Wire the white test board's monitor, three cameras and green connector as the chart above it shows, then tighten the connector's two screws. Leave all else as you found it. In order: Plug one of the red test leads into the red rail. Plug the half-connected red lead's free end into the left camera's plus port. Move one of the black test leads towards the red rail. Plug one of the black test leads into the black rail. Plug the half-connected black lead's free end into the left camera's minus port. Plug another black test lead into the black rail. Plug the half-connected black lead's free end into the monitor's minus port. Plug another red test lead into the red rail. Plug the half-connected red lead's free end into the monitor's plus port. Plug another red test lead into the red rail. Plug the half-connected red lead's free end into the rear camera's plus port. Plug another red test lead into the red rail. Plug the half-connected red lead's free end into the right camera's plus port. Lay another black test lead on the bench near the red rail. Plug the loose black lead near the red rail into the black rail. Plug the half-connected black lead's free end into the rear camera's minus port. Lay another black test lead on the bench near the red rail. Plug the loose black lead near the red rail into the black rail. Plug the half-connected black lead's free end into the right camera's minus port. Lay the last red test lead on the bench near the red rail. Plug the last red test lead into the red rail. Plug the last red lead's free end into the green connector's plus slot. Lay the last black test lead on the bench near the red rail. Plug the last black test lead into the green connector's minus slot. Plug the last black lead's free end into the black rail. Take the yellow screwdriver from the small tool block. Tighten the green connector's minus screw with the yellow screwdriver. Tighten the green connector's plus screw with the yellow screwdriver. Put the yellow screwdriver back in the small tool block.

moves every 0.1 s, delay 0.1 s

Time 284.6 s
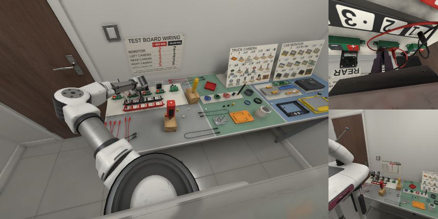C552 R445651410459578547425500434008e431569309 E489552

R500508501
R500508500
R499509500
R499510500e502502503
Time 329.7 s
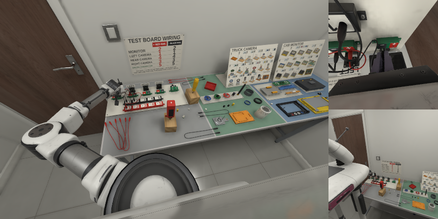C552 R414650405472577557410500456008e416583285 E489552

R500504500
hold
hold
R500502500
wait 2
R500504501
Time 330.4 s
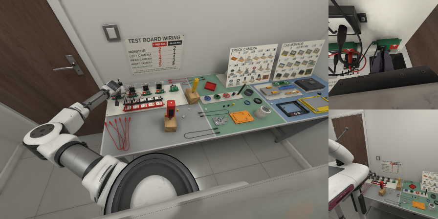C552 R414651405472577557410500456008e416584285 E489552

R500505501
R500506500e501500503
R500507500
R500508501
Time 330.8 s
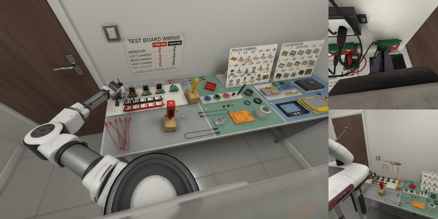C552 R414652405472577557410500456008e416584286 E489552

R500509501
R500510501
R500511500
hold
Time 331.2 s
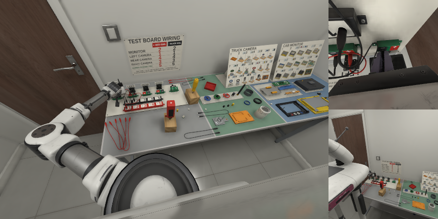C552 R414652405472577558410500456008e416584286 E489552

hold
hold
R500502501
R500498500
R500497500
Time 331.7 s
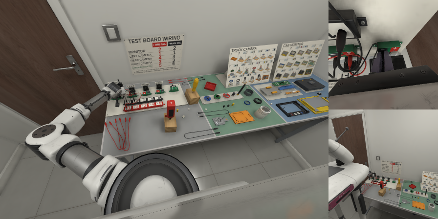C552 R414653405472577557410500456008e417584285 E489552

hold
hold
R500498500500500501511
hold
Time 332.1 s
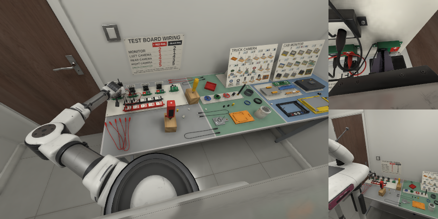C552 R414653405472578556410500456008e417584285 E489552

R500499500501500500500
hold
hold
R500501500
